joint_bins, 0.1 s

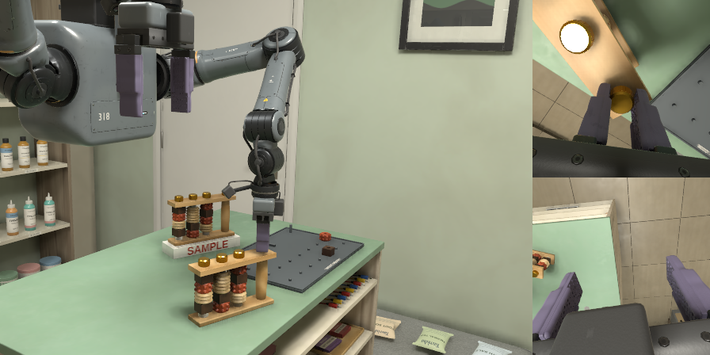R joints -30 147 26 78 -83 49 109, 511 -428 515, 0 0 -100, 0 -100 0, 94. L joints 108 15 -134 109 -48 6 -158, 422 99 151, 0 0 -100, -38 93 0, 25. Torso joints 655. Base. Camera 926 -977 563, -41 89 -20, 90 43 4

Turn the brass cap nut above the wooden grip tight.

128 128 128 128 128 128 128 255 128 128 128 128 128 128 128 95 128 128 128 128
